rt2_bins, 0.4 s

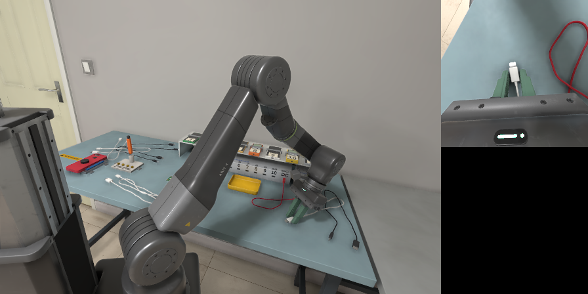R 490 166 16, -39 -7 -92, -18 98 0, 20. Base. Camera 144 -355 505, 15 91 -40, 99 -14 5

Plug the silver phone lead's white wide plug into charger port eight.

0 128 128 134 128 128 128 255 128 128 128
